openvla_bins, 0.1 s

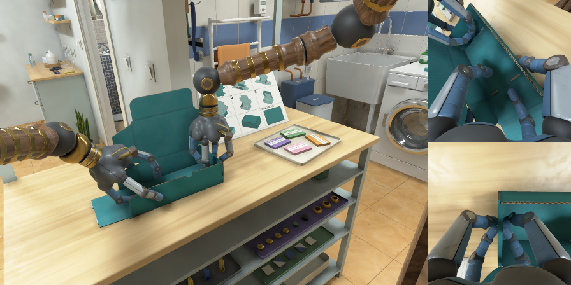R -9 73 936, 4 90 44, -97 -7 23, 12, tips 0 -16 172, 16 2 172, 2 15 172, -14 -2 172. L -196 124 827, 60 47 64, 54 36 -76, 145, tips 0 70 179, 35 0 179, 2 -94 181, -43 -1 179. Base. Camera 1377, -4 -90 -44

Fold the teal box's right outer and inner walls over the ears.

128 129 129 128 128 128 0 128 128 128 128 128 128 128 128 128 128 128 128 128 128 128 128 128 128 170 128 128 128 128 128 128 128 128 128 128 128 128 128 128 128
